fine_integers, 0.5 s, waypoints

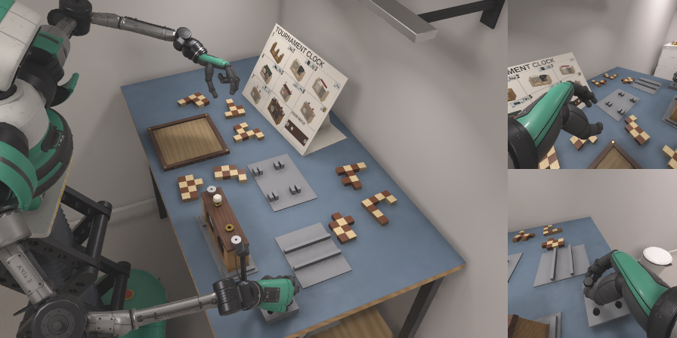R 620 -211 62, 13 65 -75, 98 -20 0, 15, tips 14 28 124, 24 59 126, 6 58 125, -10 43 56, -22 41 51. L 488 409 207, 16 -61 -78, -96 7 -26, 41, tips 14 -19 125, 24 -75 126, 6 -74 125, -10 -40 66, -21 -39 59. Base. Camera 520 -858 1096, 4 71 -70, 100 -5 0
62045,-21094,6242,-19966,-16358,-7589,1532,1430,2841,12443,2444,5932,12588,561,5814,12462,-987,4306,5566,-2163,4148,5103,48783,40936,20691,17581,-20672,8695,4072,1445,-1887,12459,2412,-7483,12590,646,-7436,12526,-1022,-4024,6602,-2120,-3949,5911,0,0,0

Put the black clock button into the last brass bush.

59819,-18177,13831,-19807,-16526,-7556,43,1637,4190,12128,2241,5027,12283,604,5560,12342,-998,4361,5531,-2124,4147,5105,48795,40950,20700,17582,-20672,8694,4104,1454,-1855,12460,2406,-7519,12587,641,-7475,12519,-1025,-4026,6556,-2088,-3953,5915,2,-10,-2
